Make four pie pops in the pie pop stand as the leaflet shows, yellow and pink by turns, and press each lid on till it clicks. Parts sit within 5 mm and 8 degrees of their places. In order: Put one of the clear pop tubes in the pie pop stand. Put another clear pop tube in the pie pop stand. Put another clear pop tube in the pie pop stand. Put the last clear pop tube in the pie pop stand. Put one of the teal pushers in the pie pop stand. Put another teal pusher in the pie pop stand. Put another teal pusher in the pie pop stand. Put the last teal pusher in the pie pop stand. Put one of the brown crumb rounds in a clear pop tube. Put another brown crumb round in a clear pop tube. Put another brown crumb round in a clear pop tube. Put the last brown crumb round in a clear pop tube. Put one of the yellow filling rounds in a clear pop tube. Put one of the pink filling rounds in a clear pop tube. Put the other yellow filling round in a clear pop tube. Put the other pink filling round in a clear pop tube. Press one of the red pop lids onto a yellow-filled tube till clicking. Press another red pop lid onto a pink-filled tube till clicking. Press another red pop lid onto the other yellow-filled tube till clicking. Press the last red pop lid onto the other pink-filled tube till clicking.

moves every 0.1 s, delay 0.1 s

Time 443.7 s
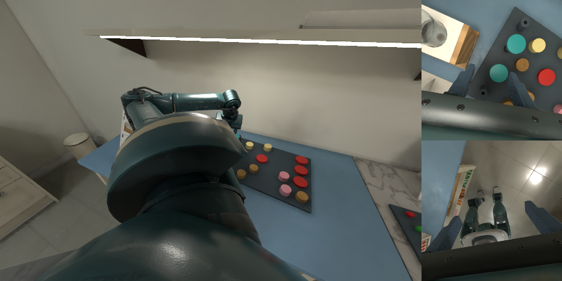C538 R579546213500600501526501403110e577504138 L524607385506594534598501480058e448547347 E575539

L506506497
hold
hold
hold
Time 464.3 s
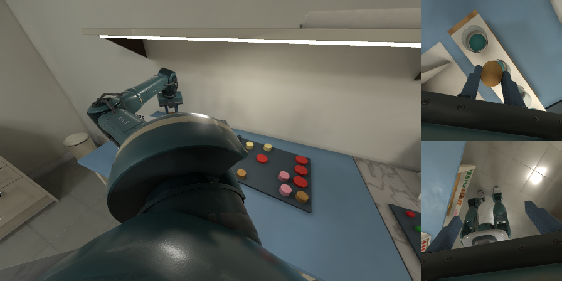C538 R579546213500600501526501403110e577504138 L443595422489596527593500538034e432549334 E575539

L468503518501491500500
L480502512501494501500
L491501506
hold
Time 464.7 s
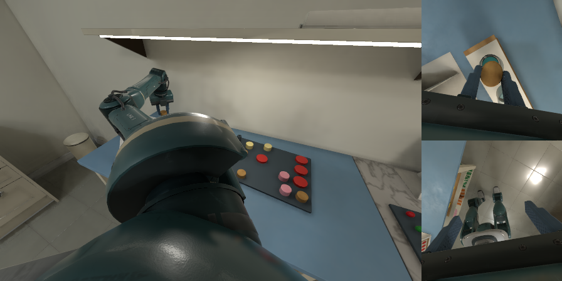C538 R579546213500600501526501403110e577504138 L433597428486595526589501547034e436548338 E575539

hold
hold
L500502501500500498500
L500506502
L500511503501500498500
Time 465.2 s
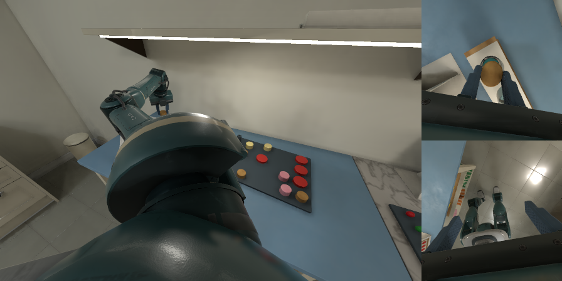C538 R579546213500600501526501403110e577504138 L433597428487596526589499546034e437549338 E575539

L500514502
L499511500500500499500
L500506500500500499522
hold
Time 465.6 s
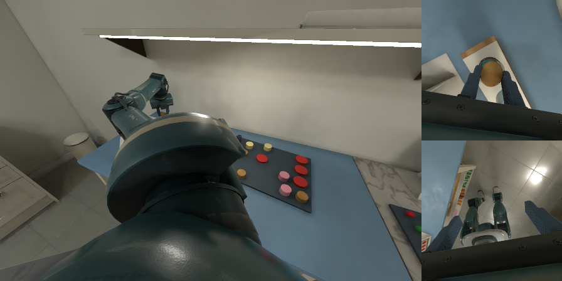C538 R579546213500600501526501403110e577504138 L433602429489596527589498546034e437550338 E575539

hold
hold
hold
hold
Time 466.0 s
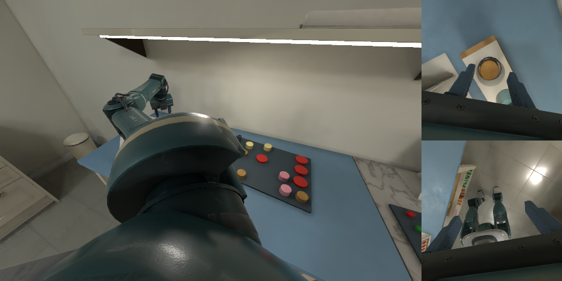C538 R579546213500600501526501403110e577504138 L433602429489596527588497546056e437550338 E575539

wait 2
L501494499
L505487497
L517482489500502500500
L530482481499504500500e487498486
